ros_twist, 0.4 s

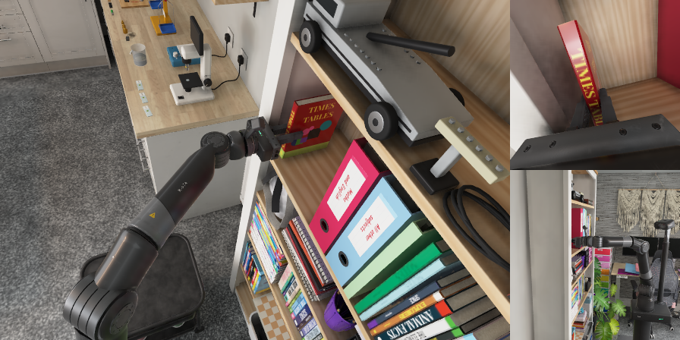R 440 -612 1449, 1 -100 1, -100 -1 -1, 20. Camera -65 -210 2067, 53 -32 -79, -37 -92 12

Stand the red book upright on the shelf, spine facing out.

twist: {linear: {x: 0.000, y: 0.000, z: 0.000}, angular: {x: 0.00, y: 0.00, z: 0.00}}
gripper: {position: 0.034}
